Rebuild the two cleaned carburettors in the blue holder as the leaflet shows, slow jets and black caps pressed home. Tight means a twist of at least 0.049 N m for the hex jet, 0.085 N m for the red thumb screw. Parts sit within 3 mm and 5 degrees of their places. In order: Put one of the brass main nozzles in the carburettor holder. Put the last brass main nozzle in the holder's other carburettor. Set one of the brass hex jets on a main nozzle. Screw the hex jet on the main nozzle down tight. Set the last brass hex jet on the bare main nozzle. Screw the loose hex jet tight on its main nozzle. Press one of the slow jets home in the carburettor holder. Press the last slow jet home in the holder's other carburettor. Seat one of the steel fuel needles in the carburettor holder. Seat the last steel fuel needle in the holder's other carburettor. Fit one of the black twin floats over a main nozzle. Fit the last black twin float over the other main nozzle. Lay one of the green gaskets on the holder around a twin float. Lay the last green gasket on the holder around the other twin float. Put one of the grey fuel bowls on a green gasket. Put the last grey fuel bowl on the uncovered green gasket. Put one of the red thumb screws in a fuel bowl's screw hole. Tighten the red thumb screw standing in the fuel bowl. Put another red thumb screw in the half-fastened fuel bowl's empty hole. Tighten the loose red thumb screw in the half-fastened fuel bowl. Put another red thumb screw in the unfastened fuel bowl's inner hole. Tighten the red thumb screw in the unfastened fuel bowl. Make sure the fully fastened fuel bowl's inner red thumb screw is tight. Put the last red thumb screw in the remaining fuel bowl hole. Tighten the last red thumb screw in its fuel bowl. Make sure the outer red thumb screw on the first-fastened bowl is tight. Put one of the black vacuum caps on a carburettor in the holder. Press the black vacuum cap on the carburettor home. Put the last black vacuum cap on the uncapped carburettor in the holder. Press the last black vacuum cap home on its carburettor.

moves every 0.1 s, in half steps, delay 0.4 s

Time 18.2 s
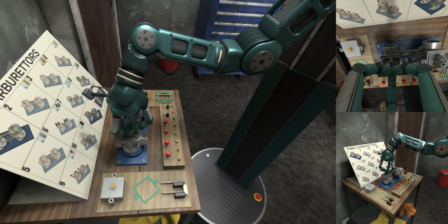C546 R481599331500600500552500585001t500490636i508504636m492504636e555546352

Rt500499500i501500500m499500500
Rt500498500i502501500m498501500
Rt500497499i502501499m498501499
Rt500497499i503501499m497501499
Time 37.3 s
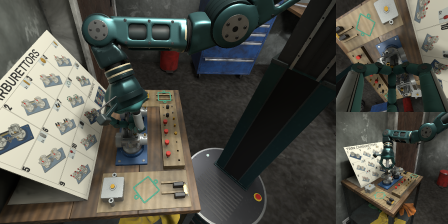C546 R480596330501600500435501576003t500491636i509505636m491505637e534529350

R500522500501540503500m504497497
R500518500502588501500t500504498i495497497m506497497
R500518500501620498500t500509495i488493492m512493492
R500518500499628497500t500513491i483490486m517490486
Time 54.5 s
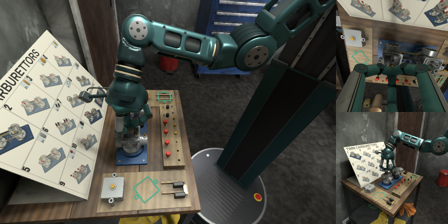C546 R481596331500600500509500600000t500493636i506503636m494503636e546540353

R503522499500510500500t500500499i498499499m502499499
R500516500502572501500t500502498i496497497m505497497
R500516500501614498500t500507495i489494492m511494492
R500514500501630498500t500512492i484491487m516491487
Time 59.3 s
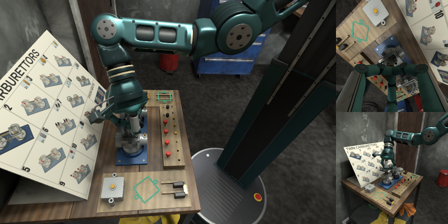C546 R480597330500600500438500579000t500493636i506503636m494503636e535530351

R499522502501630498500t500512492i484491487m516491487
R500522500501632498500
R502522501500630500500m517490487
R502522501498628499500
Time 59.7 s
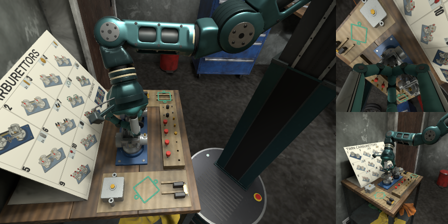C546 R480598330499600500475500597000t500493635i506504634m494504635e541536352

R502522501498626499500
R501520498500596500500
R499520497500550500500
R498520499500516500500
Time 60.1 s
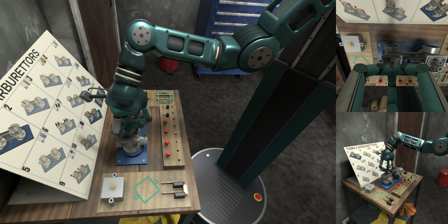C546 R480598331500600500560500580000t500493634i506504634m494504635e556546352

hold
hold
R500512500t500509494i486492490m514492489
R500498500t500502498i495497496m505497496
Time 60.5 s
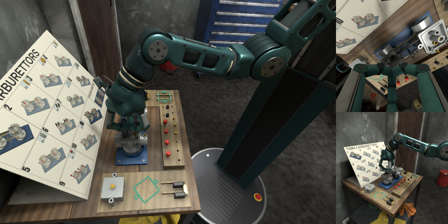C546 R481598330499600499588501548000t500493634i506504634m494504635e560548350

R500492500501472498500t500494501i504502501m496502501
R500492500500424500500t500492502i507504502m493504502
R500496500500388500500
R499500502498376499500
R497502501498376499500m498501500
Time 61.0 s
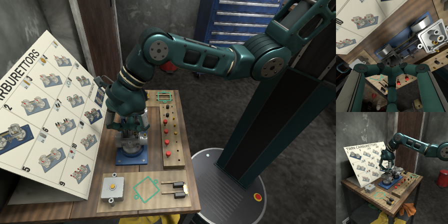C546 R481598330500600500587500549000t500492635i506504635m494504635e560548350

R496504500497376501500
R496506499499376502500
R499504497500376500500
R501504498500406500500
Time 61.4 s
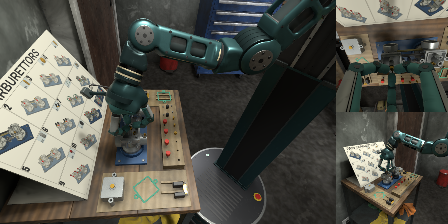C546 R481597331501600500530499595013t500485637i513507637m487507637e549542353

R503506499498454499500
R502508501
hold
hold
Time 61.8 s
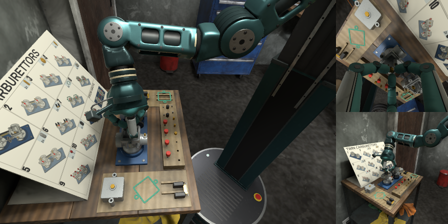C546 R480598330500600500447500585013t500485637i513508637m487508637e535531351

hold
Rt500501500i499499500m501500500
Rt500506500i495497500m504497500
hold
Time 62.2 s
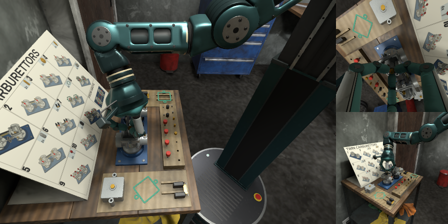C546 R480599330500600499438500579013t500485637i513508637m487508637e534529351

Rt500503500i495497500m505497500
Rt500501499i498499499m501499499
Rt500505496i494497495m506497495
Rt500508493i490494490m510494491
Rt500510492i488493489m512493490
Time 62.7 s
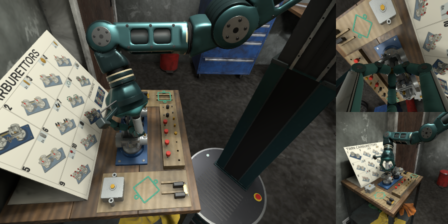C546 R480599330500600500439500579007t500489638i510506638m489506637e534529351

Rt500509494
R500500500500530500500i489493491
R500500500500576500500m511493491
R500500500500612500500
R502500501500624500500
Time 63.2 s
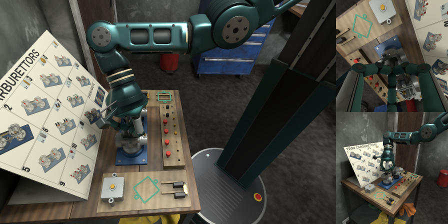C546 R480599330500600500439500579005t500490636i509505636m490506636e534529351

R502500501500626500500
R502500501500626500500
R502502501499624502500
R502502501499620502500
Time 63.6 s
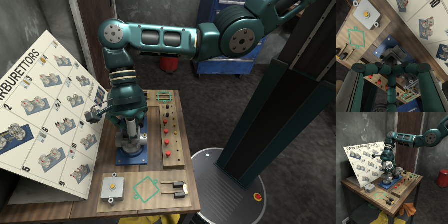C546 R480599330500600500489500599005t500489637i509505636m490506636e546540353

R500502500499594502500
R500502500499550502500
hold
hold
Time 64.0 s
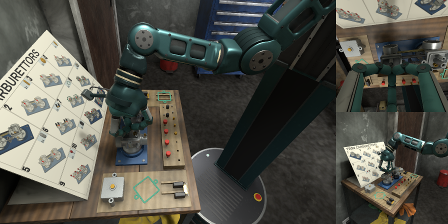C546 R480599330500600500568500573005t500490637i509505637m490506636e559547351

R500502500503500499500
hold
hold
hold
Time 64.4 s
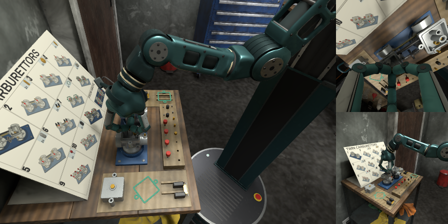C546 R480599331499600499588501547005t500490637i509505637m490506636e561549350

Rt500504497i494496496m506496496
Rt500501500i499500500m501500500
Rt500499500i501500500m499500500
Rt500498500i502501500m498501500
R501504498t500497500i502501500m498501500
Rt500497500i503502500m497502500
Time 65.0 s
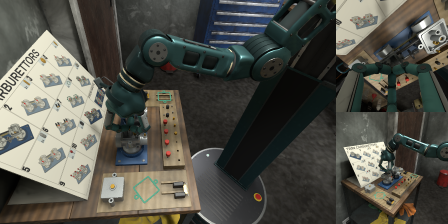C546 R480599331500600500588500547006t500489637i510505637m490506637e561548350

Rt500495500i505503500m496502500
Rt500497500
Ri502501500m499501500
hold
R499496502
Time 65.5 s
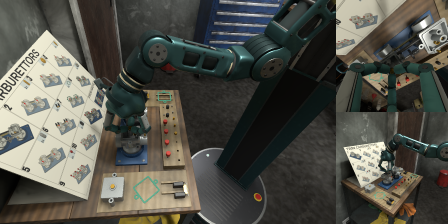C546 R481599330500600500588500547013t500485637i513507637m487508636e561548350

R499490502
R500486500
R500486500
R500488500
R500494500
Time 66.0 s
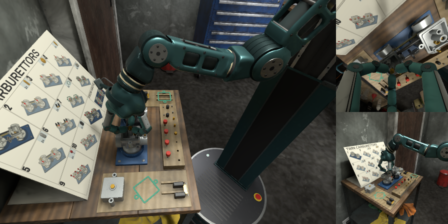C546 R481599330500600500588500547017t500483637i515509637m485508636e561548350

hold
hold
hold
hold
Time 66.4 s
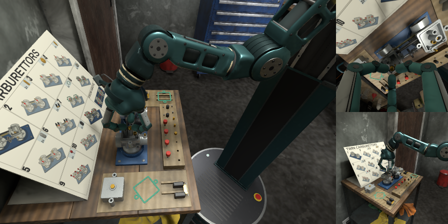C546 R480596331500600500588500547017t500483637i515509637m485508636e560548350

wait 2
R500490500
R504482501500498500500
R517486507500482500500
R538504513500462500500
R560522522500440500500
R576536530500422500500
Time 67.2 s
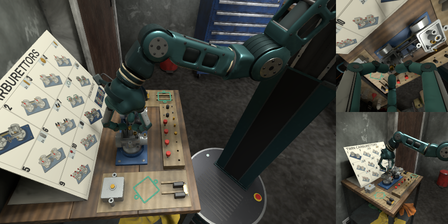C546 R481595330500600500588500548017t500483637i515509637m485508636e560548350

R593556537501404498500
R603570539501394498500
R594568535498402499500
R575556528498420499500
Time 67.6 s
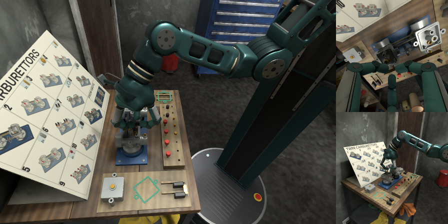C546 R489597334500600500569500572017t500483637i515509637m485508636e568551354

R555540520500442500500
R537528515501460498500
R520514508501478498500
hold
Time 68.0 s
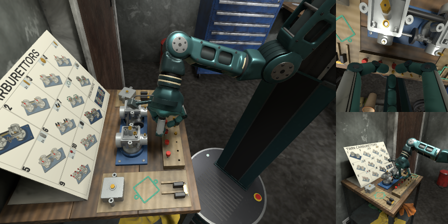C546 R507608340500600500515500599017t500483637i515509637m485508636e576554357

hold
hold
hold
hold
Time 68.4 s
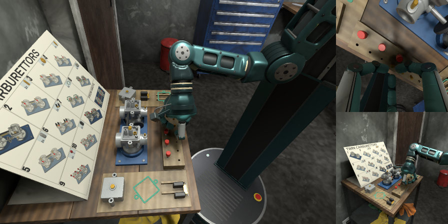C546 R516614343500600499483501599017t500483637i515509637m485508636e579555358

hold
R499514502
R500528504
R501532503
R500526500
R500514500
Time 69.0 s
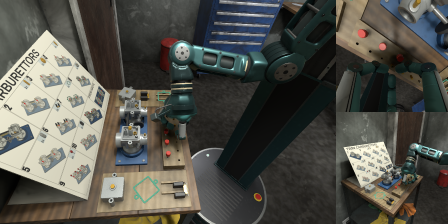C546 R515615344500600500484500599017t500483637i515509637m485508636e578554358

R500506500
Rt500499500
hold
Rt500503500i498499500m502499500
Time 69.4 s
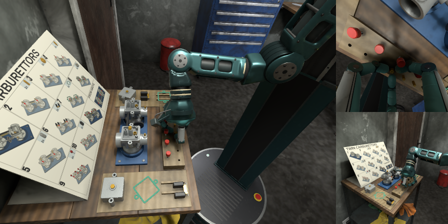C546 R515620344500600500484500599017t500483637i515508637m485508636e578554358

Rt500505500i496498500m504498500
Ri496498500m504498500
Rt500504500i496498500m504498500
Rt500504500i496498500m504498500
Rt500499500i496498500m504498500
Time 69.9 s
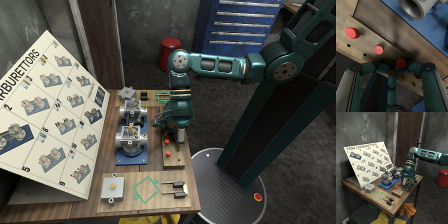C546 R515620344500600500484500599013t500486636i513508636m487508636e578554358

Rt500500499i498499499m502499499
Rt500502497i496498496m504498496
hold
R500496500i497498497m503498497
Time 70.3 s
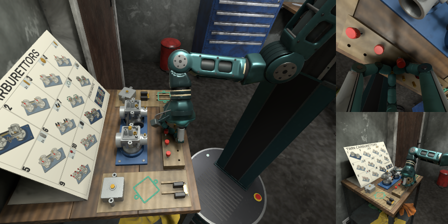C546 R515620344500600500484500599006t500489637i510506637m490506637e578554358

R500488500t500502499
R500480500m503498498
R497476501
R480466507500496500500
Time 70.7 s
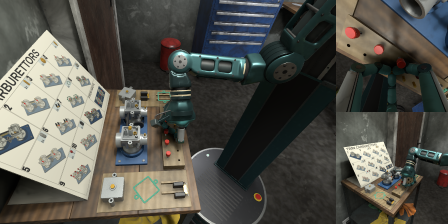C546 R516620344500600500484500599005t500489635i509505635m491505635e578554358

R459458516500490500500
R434448525500484500500
R418444534500482500500
R398440541500478504500
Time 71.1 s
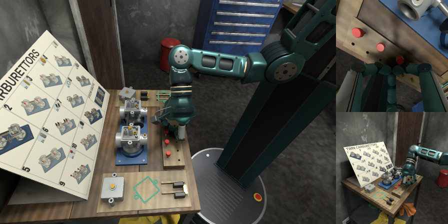C546 R514615344500600500483500599005t500489635i509505635m491505635e577554358

R389442546500474511500
R399448542501476513500
R419460535502480512500
R441472524503486499500
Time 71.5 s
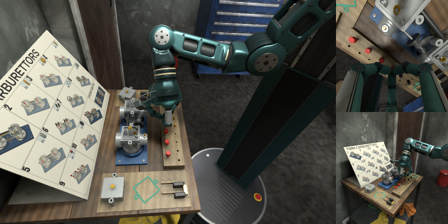C546 R498604351499600500470500596005t500489635i509505635m491505635e559548361

R457480515501490486500
R477488508500496485500
hold
R502502501501500498500
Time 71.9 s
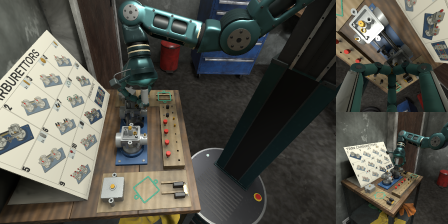C546 R481596358494600500457498590005t500489635i509505635m491505635e542536365

hold
hold
hold
hold
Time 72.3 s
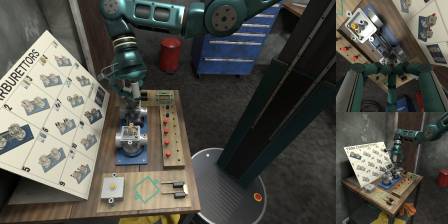C546 R478594359501600499455501589005t500489635i509505635m491505635e535529366

Ri498497498m502497498
hold
hold
R500510500
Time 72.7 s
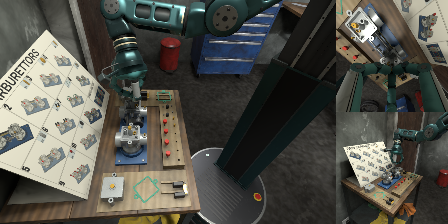C546 R478594359500600500455500589005t500489635i509505635m491505635e535529366

R500520500i498497498m502497498
R499524502i498497498m502497498
R499520502500508500500i498497498m502497498
R499512502500550500500i498497498m502497498
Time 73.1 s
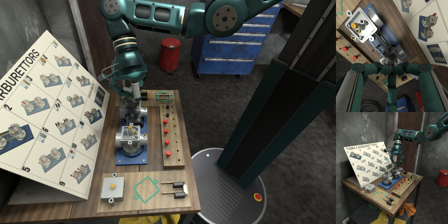C546 R478595359500600500455500589005t500489635i509505635m491505635e535529366

R500504500500596500500i498497498m502497498
R500500500499622502500i499498499m502497498
R500500500499628502500t500503499i499498499m502497498
R500500500500628500500i499498499m502497498
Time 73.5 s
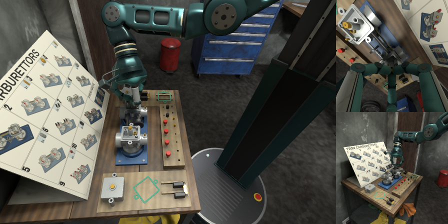C546 R478599359501600500459500591005t500488636i509505635m491505635e534529366

R500500500500626500500i498497499m502497498
R500500500500624500500i498497499m502497498
R500500500499618502500i498497498m502497498
R500500500499580502500i498497498m502497498
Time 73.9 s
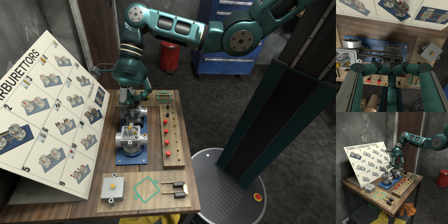C546 R478599359501600500550500586005t500489636i509505635m491505635e552543364

Ri498497498m502497498
R498500499502506501500i499497498m502497498
Ri499497498m502497498
R500500500500500500500i498497498m502497498
